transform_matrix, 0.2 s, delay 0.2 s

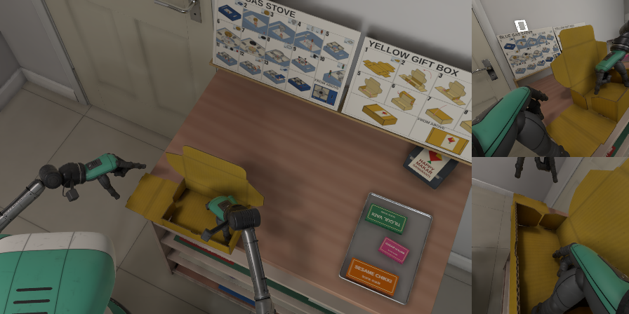R 488 -72 13, -8 4 -100, 55 84 -1, 69, tips 15 -9 123, 15 105 124, 6 44 75, -10 40 66, -22 39 60. L 466 202 82, 21 -53 -82, -85 31 -42, 72, tips 15 12 123, 15 -106 124, 6 -44 75, -10 -40 66, -22 -39 59. Base. Camera -6 -404 1437, 44 23 -87, 45 -89 -2
right matrix: -0.835 0.545 -0.081 0.488 0.544 0.838 0.036 -0.072 0.087 -0.014 -0.996 0.013; gripper: 0.069; thumb: 0.015 -0.009 0.123; index: 0.015 0.105 0.124; middle: 0.006 0.044 0.075; ring: -0.010 0.040 0.066; little: -0.022 0.039 0.060
left matrix: -0.479 -0.853 0.206 0.466 -0.788 0.315 -0.529 0.202 0.387 -0.416 -0.823 0.082; gripper: 0.072; thumb: 0.015 0.012 0.123; index: 0.015 -0.106 0.124; middle: 0.006 -0.044 0.075; ring: -0.010 -0.040 0.066; little: -0.022 -0.039 0.059
base: 0.000 0.000 0.000

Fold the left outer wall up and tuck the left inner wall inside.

right matrix: -0.834 0.542 -0.105 0.485 0.544 0.839 0.011 -0.075 0.094 -0.047 -0.994 0.003; gripper: 0.054; thumb: 0.016 -0.008 0.123; index: 0.017 0.091 0.127; ring: -0.010 0.040 0.067; little: -0.021 0.040 0.060
left matrix: -0.340 -0.844 0.415 0.466 -0.809 0.037 -0.587 0.226 0.480 -0.535 -0.695 0.057; index: 0.015 -0.105 0.124; middle: 0.006 -0.043 0.074; ring: -0.010 -0.040 0.065; little: -0.021 -0.038 0.059
